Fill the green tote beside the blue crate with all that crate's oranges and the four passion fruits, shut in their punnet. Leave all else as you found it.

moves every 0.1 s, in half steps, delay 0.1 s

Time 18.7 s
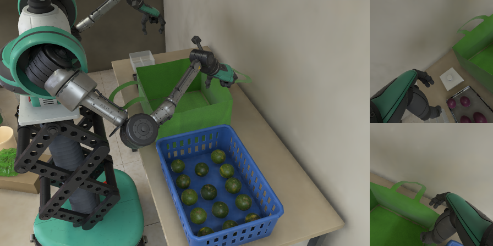C541 R533682517490595530594499533070t515504624i524590626m506590625r490540566l478539560e469662427 L464677620500600500405500470057t515489624i524418626m506417625r490459566l479460559e370672597

R478496396466502490500
R477498398468502490500
R476498396473502491500
R474498395480502495500
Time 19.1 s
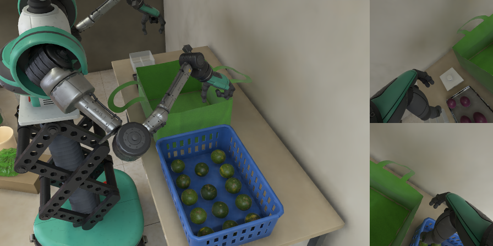C541 R528682494499600508595499531070t515504624i524590626m506590625r490540566l478539560e465658413 L464677620500600500405500470057t515489624i524418626m506417625r490459566l479460559e370672597

R473500396489502498500
R476500402e454454411
R478500415
R486500450
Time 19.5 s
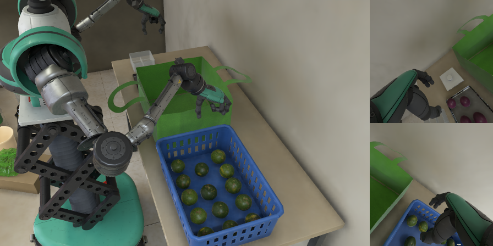C541 R523682473501600501595499530070t515504624i524590626m506590625r490540566l478539560e457651395 L464677620500600500405500470057t515489624i524418626m506417625r490459566l479460559e370672597

R495500482
hold
R501500501499500501500
hold
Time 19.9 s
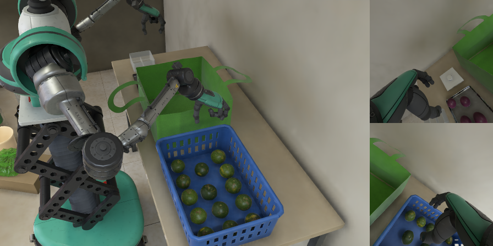C541 R522682468500600500595500530070t515504624i524590626m506590625r490540566l478539560e453647389 L464677620500600500405500470057t515489624i524418626m506417625r490459566l479460559e370672597

hold
hold
R500498500
hold
R499498499
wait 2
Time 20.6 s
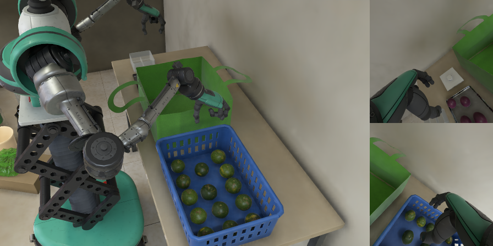C541 R522682468500600500595500530070t515504624i524590626m506590625r490540566l478539560e453646389 L464677620500600500405500470057t515489624i524418626m506417625r490459566l479460559e370672597

hold
R481522497t500501500m500499500
R463546493500498500500t500507500i500497500m500496500r500500499l501500499
R449564488497490503500t500502500i500499500m500498500l501500500
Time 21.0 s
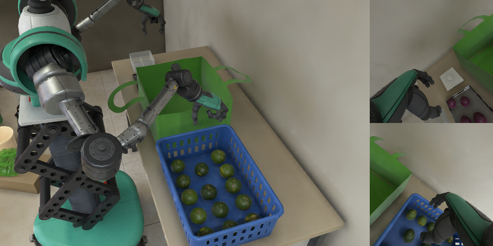C541 R519685468500600500595500530070t515505624i524590626m506589625r490540566l478539560e452646388 L464677620500600500405500470057t515489624i524418626m506417625r490459566l479460559e370672597

R443572488497484506500t500505500i500498500m500497500
R442576490498478509500t500498500m501500500
R443578488495476509500
R444580490495476509500m500501500 L500500500
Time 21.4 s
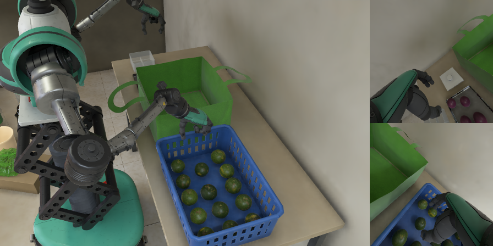C541 R506703465495600497590506544064t515508624i524587626m507587625r490540566l479539559e444642382 L464677620500600500405500470057t515489624i524418626m506417625r490459566l479460559e370672597

R450582492498478509500
R457586493497486506500
R467584494
R481554497500498500500
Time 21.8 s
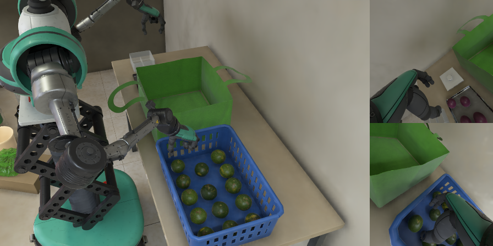C541 R496721464491599494584510553066t515507624i524587626m506587625r490540566l479539559e441646381 L464677620500600500405500470057t515489624i524418626m506417625r490459566l479460559e370672597

hold
R500500500500500500500
hold
R500506500
R500538500
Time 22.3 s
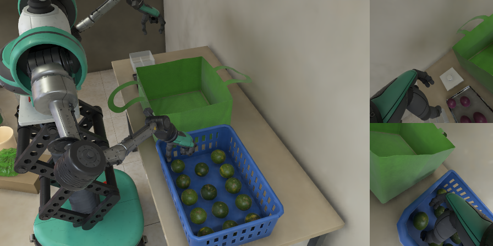C541 R496723463491599494584510554066t515507624i524587626m506587625r490540566l479539559e441647381 L464677620500600500405500470057t515489624i524418626m506417625r490459566l479460559e370672597

R499570499
R499572499
R499552499
R499528499
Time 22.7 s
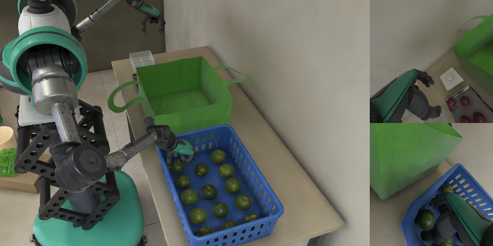C541 R496736463491599494584510554066t515507624i524587626m506587625r490540566l479539559e439654385 L464677620500600500405500470057t515489624i524418626m506417625r490459566l479460559e370672597

hold
hold
Rt500502500i500498500m500497500
Rt500508500i500492500m500492500
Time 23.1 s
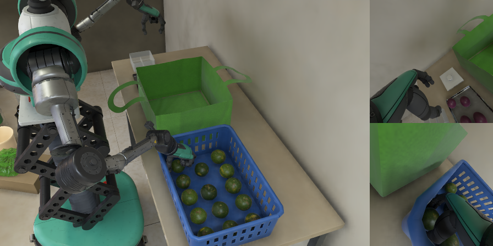C541 R495738463491599494584510554065t515507624i524587626m506587625r490540566l479539559e439655385 L464677620500600500405500470057t515489624i524418626m506417625r490459566l479460559e370672597

Rt500512500i500489500m500488500
Rt500511500i500489500m500488500
Rt500499500i500496500m500496500
Rt500504499m500499499
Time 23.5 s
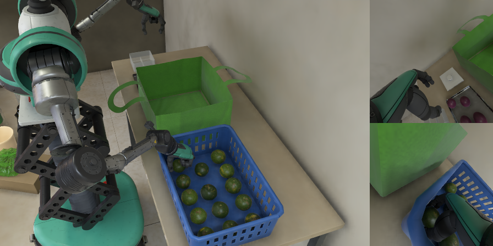C541 R495738463491599494584510554046t515515625i524577626m506576626r490540566l479539559e439655385 L464677620500600500405500470057t515489624i524418626m506417625r490459566l479460559e370672597

Rt501512498i499496499m500497498r500500497l500500498
Rt501519497i499494499m500494498
R500496500t501515498i499493499r500500497l501500497
R500474500t501516497i499490498m500490498r500500497l501501497
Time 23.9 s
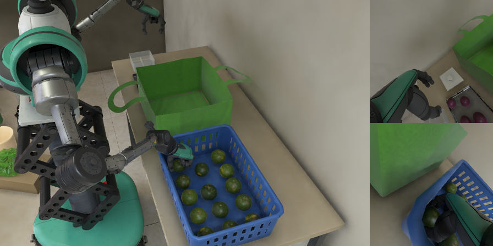C541 R495738463491599494584510554042t515520624i524577625m506576625r490540563l479539557e439655385 L464677620500600500405500470057t515489624i524418626m506417625r490459566l479460559e370672597

R500448500i499489498m500490498r500500497
R501420499r500500497l500500498
R501400499t501516497r500500497l500500498
R500390503i499491499l500500498
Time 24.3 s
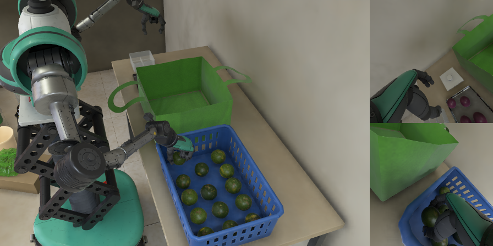C541 R496723463492600494584510554041t515519624i524575625m506574625r491540560l479539554e440646381 L464677620500600500405500470057t515489624i524418626m506417625r490459566l479460559e370672597

R499390507499502501500
R498390517497506503500r499501498l500501498
R496394529493510505500e525498512
R492404550489516506500e541548541
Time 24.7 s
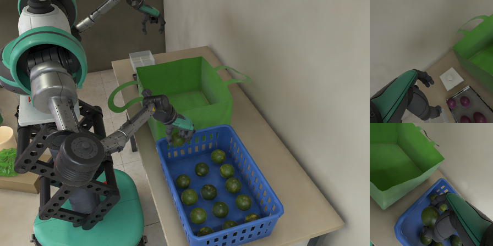C541 R495702465491599493585512551041t515518624i524575625m506574625r490540557l479540552e442638379 L464677620500600500405500470057t515489624i524418626m506417625r490459566l479460559e370672597

R489416568486518506500
R485432587485520505500r500502499l500501499
R483450598483522506500
R481466610482524508500e585560656
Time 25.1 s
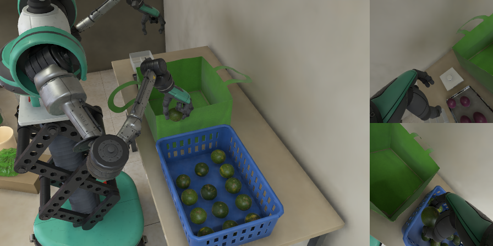C541 R492686480485598485591519537041t515518624i524575625m506574625r490542556l478541551e454652393 L464677620500600500405500470057t515489624i524418626m506417625r490459566l479460559e370672597

R478484613483524506500e580518652
R478512604482522505500e565490627
R478542589483520504500e547480603
R483574557486518503500e528480564
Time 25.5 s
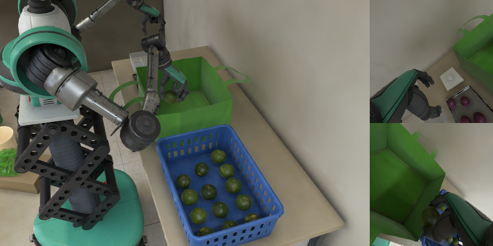C541 R488686502477594476595527518041t515519624i524575625m506574625r490543556l478542551e470658424 L464677620500600500405500470057t515489624i524418626m506417625r490459566l479460559e370672597

R487598526489518503500e514486532
R493608507494514503500e499504513
R497610500497508503500e486524503
R497610497e479532500
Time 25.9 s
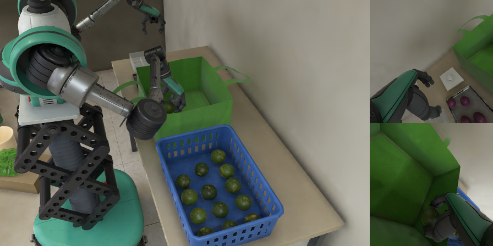C541 R485706507472592471595531505041t515519624i524575625m506574625r490543556l478542551e474656434 L464677620500600500405500470057t515489624i524418626m506417625r490459566l479460559e370672597

R497606497e477532501
R497596497e479528502
R497586497t500512498i500493499m500494499e482524505
R499568499t500504500i500498500m500498500
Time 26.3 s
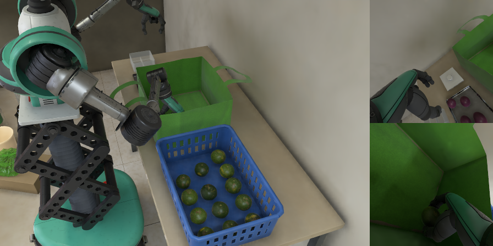C541 R485730507471591471595532504041t515518624i524575625m506574625r490543556l478542551e469664435 L464677620500600500405500470057t515489624i524418626m506417625r490459566l479460559e370672597

R499548499t500499500i500501500m500501500
R500524500t500499500i499501500
Rt500498500i500502500m500502500
Rt500498500i500502500m500502500
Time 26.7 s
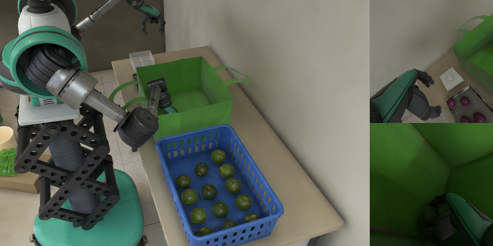C541 R485737507471591471595531504044t515517624i524577626m506576625r490543556l478542551e467666436 L464677620500600500405500470057t515489624i524418626m506417625r490459566l479460559e370672597

Rt500494500i500506500m500506500r500499501l500499501
Rt500493500i500506500r500497503
Ri500505499r500498506l500499504
Rt500499500i500501500m500502500
